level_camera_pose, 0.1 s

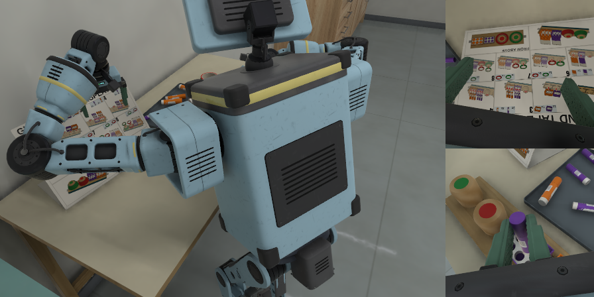R 10 660 1124, -76 55 -35, -46 -7 89, 17. L -372 527 846, -11 98 16, -85 -1 -53, 110. Base. Camera 833, -2 64 77, 100 3 0
R503665531424555465454493589017 L407632462489598516415499447110 B500500500

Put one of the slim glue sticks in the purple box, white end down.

R504668529419544461456498590014
